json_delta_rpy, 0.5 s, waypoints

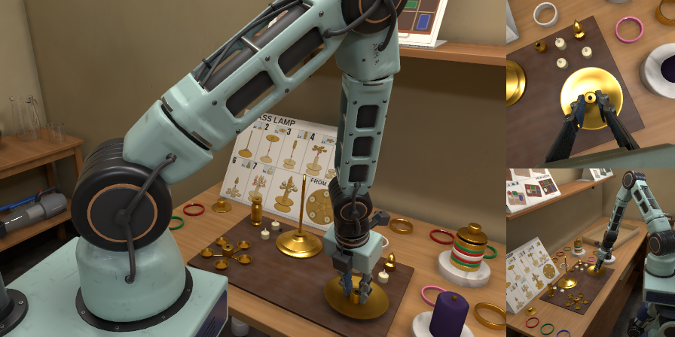R 404 -270 40, 32 -12 -94, -35 -94 0, 25. Base. Camera -314 -284 624, 86 31 -41, 35 -94 2

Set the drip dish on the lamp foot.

{"arm": {"position": {"x": 10.5, "y": 11.5, "z": 151.5}, "rotation": {"roll": 0.2, "pitch": 0.0, "yaw": 0.6}, "grip": 0.10}, "base": {"forward": -0.1, "left": -0.1, "turn_left": 0.0}}
